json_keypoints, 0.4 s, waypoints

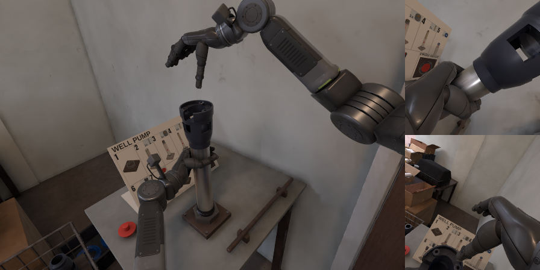R 670 -10 525, 26 39 -88, 82 39 42, 96, tips 15 -9 124, 21 101 126, 4 103 126, -13 104 122, -28 102 104. L 613 -52 280, -18 -98 3, -98 18 0, 13, tips 15 -28 122, 21 -61 123, 5 -51 123, -12 -56 119, -27 -82 109. Base. Camera 117 183 665, 80 -33 -50, -42 -90 -7
{"right": {"points": [638.2, -57.2, 630.3, 622.4, -32.7, 500.3, 716.9, 12.9, 548.8], "thumb": [14.9, -8.6, 124.1], "index": [21.0, 100.5, 125.9], "middle": [3.8, 103.4, 125.6], "ring": [-12.8, 103.5, 121.9], "little": [-27.9, 102.2, 103.5]}, "left": {"points": [633.9, 66.1, 276.2, 596.1, -49.0, 280.1, 629.0, -54.9, 279.9], "thumb": [15.4, -27.6, 121.6], "index": [21.0, -61.3, 123.4], "middle": [4.8, -50.6, 123.2], "ring": [-12.2, -56.2, 119.2], "little": [-27.1, -81.9, 109.0]}, "base": [0.0, 0.0, 0.000]}

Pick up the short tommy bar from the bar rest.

{"right": {"points": [674.1, -170.8, 632.5, 655.4, -105.4, 517.9, 734.4, -59.9, 589.7], "thumb": [15.1, -9.5, 123.7], "index": [21.1, 103.0, 124.6], "middle": [3.9, 103.5, 125.6], "ring": [-12.8, 103.0, 121.5], "little": [-28.1, 102.1, 103.8]}, "left": {"points": [633.5, 66.3, 276.1, 602.5, -50.0, 280.2, 622.1, -53.5, 280.1], "thumb": [18.4, -59.5, 110.6], "index": [20.5, -45.7, 118.6], "middle": [4.9, -46.7, 121.7], "ring": [-11.9, -52.3, 118.1], "little": [-27.0, -81.5, 109.1]}, "base": [-0.1, -0.2, 0.000]}
